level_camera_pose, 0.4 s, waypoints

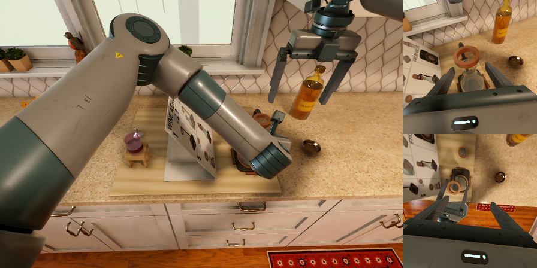R 261 303 428, 0 100 0, 100 0 -6, 128. L 194 464 455, 19 54 82, 97 0 -23, 94. Base. Camera 626, 0 72 69, 100 0 0
R565576357500600500600500494128 L548616364519554582597500477094 B500500500

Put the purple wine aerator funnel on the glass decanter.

R566576355500600500600500494128 L548615362520553582597500477095
